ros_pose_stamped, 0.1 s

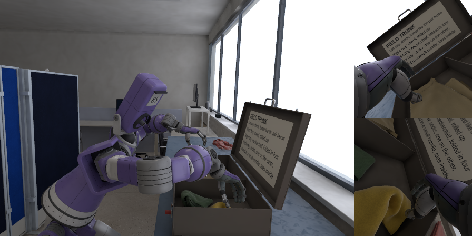R 567 -189 104, 22 -26 -94, 78 62 2, 46, tips 15 16 125, 21 77 125, 4 77 125, -12 78 122. L 481 247 222, 41 -6 -91, -90 12 -42, 60, tips 15 -10 124, 21 -84 125, 4 -84 125, -12 -85 122. Base. Camera 303 -1058 543, 4 99 -12, 100 -4 3
right_pose: {position: {x: 0.5671, y: -0.1889, z: 0.1044}, orientation: {x: 0.431, y: 0.886, z: -0.067, w: 0.159}}
right_gripper: {position: 0.0459}
right_thumb: {thumb_x: 0.0150, thumb_y: 0.0164, thumb_z: 0.1245}
right_index: {index_x: 0.0212, index_y: 0.0773, index_z: 0.1255}
right_middle: {middle_x: 0.0041, middle_y: 0.0772, middle_z: 0.1253}
right_ring: {ring_x: -0.0125, ring_y: 0.0783, ring_z: 0.1217}
left_pose: {position: {x: 0.4811, y: 0.2472, z: 0.2218}, orientation: {x: -0.643, y: 0.736, z: -0.161, w: 0.139}}
left_gripper: {position: 0.0596}
left_thumb: {thumb_x: 0.0151, thumb_y: -0.0096, thumb_z: 0.1245}
left_index: {index_x: 0.0212, index_y: -0.0840, index_z: 0.1254}
left_middle: {middle_x: 0.0039, middle_y: -0.0845, middle_z: 0.1254}
left_ring: {ring_x: -0.0123, ring_y: -0.0845, ring_z: 0.1216}
base: {forward: 0.0000, left: 0.0000, turn_left: 0.000}

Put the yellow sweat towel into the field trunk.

right_pose: {position: {x: 0.5710, y: -0.1938, z: 0.0920}, orientation: {x: 0.479, y: 0.856, z: -0.074, w: 0.181}}
right_gripper: {position: 0.0458}
right_thumb: {thumb_x: 0.0150, thumb_y: 0.0162, thumb_z: 0.1245}
right_index: {index_x: 0.0212, index_y: 0.0771, index_z: 0.1254}
right_middle: {middle_x: 0.0041, middle_y: 0.0778, middle_z: 0.1252}
right_ring: {ring_x: -0.0125, ring_y: 0.0781, ring_z: 0.1216}
left_pose: {position: {x: 0.4811, y: 0.2473, z: 0.2215}, orientation: {x: -0.643, y: 0.736, z: -0.161, w: 0.139}}
left_gripper: {position: 0.0600}
left_thumb: {thumb_x: 0.0151, thumb_y: -0.0099, thumb_z: 0.1244}
left_index: {index_x: 0.0212, index_y: -0.0841, index_z: 0.1254}
left_middle: {middle_x: 0.0039, middle_y: -0.0847, middle_z: 0.1254}
left_ring: {ring_x: -0.0123, ring_y: -0.0847, ring_z: 0.1216}
base: {forward: 0.0000, left: 0.0002, turn_left: 0.000}
